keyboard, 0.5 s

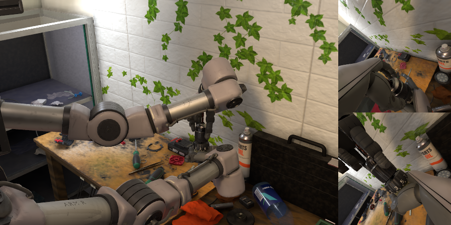R 35 609 982, -84 15 52, 54 16 83, 1, tips 28 59 105, 26 108 122, 5 44 111, -11 54 122, -40 102 103. L 83 523 972, -6 99 -14, 38 -10 -92, 56, tips 15 -12 125, 24 -82 125, 5 -82 125, -11 -40 66, -27 -38 59. Base. Camera 1462, -1 43 90, 100 3 0

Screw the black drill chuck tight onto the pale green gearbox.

R> x1 L> a1 r1 e1 x9 thumb 0 -4 0 index 0 6 0 middle 0 5 0
